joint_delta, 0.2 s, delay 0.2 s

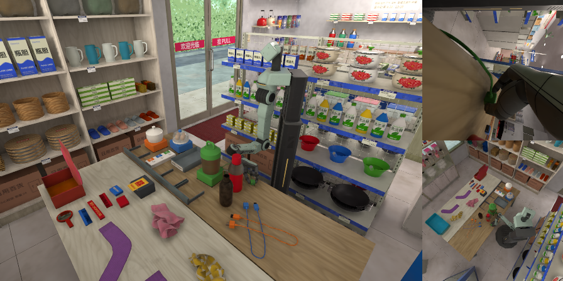R joints -44 -9 117 -114 103 36, 153 377 23, -12 82 -55, -99 -14 0, 12, tips 20 34 148, 21 79 149, 8 52 78, -13 50 70. Torso joints 569. Base. Camera 280 1626 1043, 11 -86 -49, -99 -11 -1

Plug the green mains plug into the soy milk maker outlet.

R583508600584545601488t502525492i504477492m500501498r500501498 B500500500
